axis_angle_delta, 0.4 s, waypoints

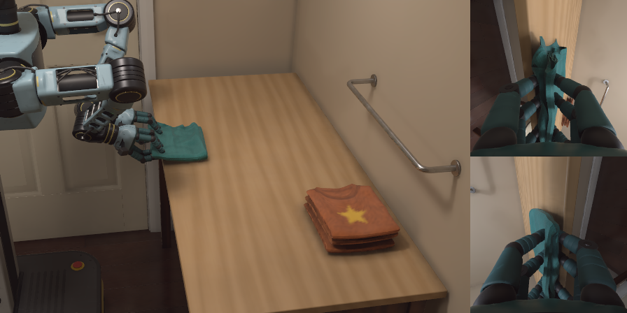R 430 -53 811, 91 0 -41, -41 0 -91, 2, tips 19 -7 132, 19 12 132, -19 14 130, -19 -4 131. L 431 57 812, 92 0 -40, 40 0 92, 3, tips 19 6 132, 19 -13 133, -19 -11 132, -19 10 133. Base. Camera 329 -1621 1732, 18 84 -52, 98 -19 3

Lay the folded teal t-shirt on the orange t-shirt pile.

right position: 6.9 0.1 14.6; rotation: 0.01 1.00 0.00 27.5; gripper: 0.0; thumb: 0.0 2.8 -1.8; index: 0.0 -4.1 -2.9; middle: 0.0 -3.3 -2.2; ring: 0.0 3.4 -2.7
left position: 6.9 0.1 14.6; rotation: 0.00 1.00 0.01 27.6; gripper: 0.0; thumb: 0.0 -2.8 -1.8; index: 0.0 4.2 -2.9; middle: 0.0 3.9 -2.7; ring: 0.0 -4.0 -2.9
